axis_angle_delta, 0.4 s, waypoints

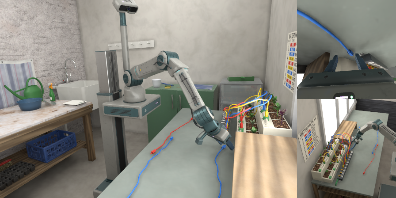R 676 -239 26, 40 50 -77, -78 63 1, 55. Base. Camera 718 -1151 472, -42 88 -23, 91 42 -6

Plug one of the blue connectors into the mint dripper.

position: -1.5 -1.9 1.6; rotation: -0.47 0.31 0.83 0.1
base: 0.0 0.0 0.0
